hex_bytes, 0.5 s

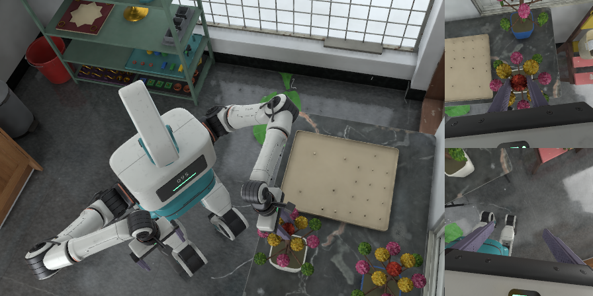R -372 1342 425, 0 100 0, -77 0 -64, 128. L 22 1348 485, 33 94 -9, -26 0 -97, 40. Base. Camera 1671, -12 85 51, 99 14 0

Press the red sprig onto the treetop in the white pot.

8008008008008008000007DB803866800800800C38800800800
